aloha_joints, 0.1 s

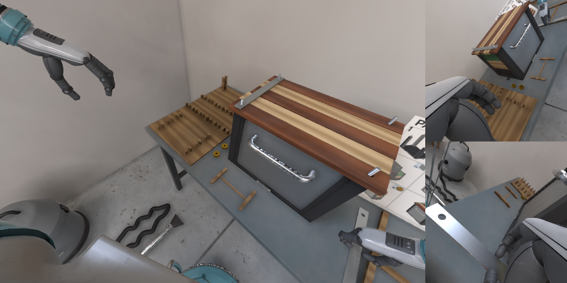R joints 60 86 -83 118 105 -35 -57, 361 -311 43, 1 0 -100, 34 94 0, 11, tips 17 29 107, 18 64 108, 6 45 64. L joints 108 94 -71 103 118 -86 -36, 402 439 340, 0 0 -100, -64 77 0, 60, tips 15 -10 124, 24 -84 125, 7 -84 125. Torso joints 235. Base. Head 20 49. Camera 172 27 558, 62 23 -75, 35 -94 0
[1.885, 1.639, -1.244, 1.793, 2.063, -1.492, -0.625, 0.62, 0.015, -0.010, 0.124, 0.024, -0.084, 0.125, 0.007, -0.084, 0.125, 1.055, 1.498, -1.442, 2.063, 1.830, -0.616, -0.996, 0.11, 0.017, 0.029, 0.107, 0.018, 0.064, 0.108, 0.006, 0.045, 0.064, 0.235, 0.000, 0.000, 0.000, 0.353, 0.850]

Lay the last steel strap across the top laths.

[1.885, 1.640, -1.244, 1.793, 2.063, -1.492, -0.625, 0.63, 0.015, -0.009, 0.124, 0.024, -0.085, 0.125, 0.007, -0.084, 0.125, 1.129, 1.562, -1.348, 2.096, 1.910, -0.759, -0.975, 0.00, 0.018, 0.040, 0.102, 0.020, 0.054, 0.103, 0.006, 0.044, 0.064, 0.235, 0.000, 0.000, 0.000, 0.351, 0.851]
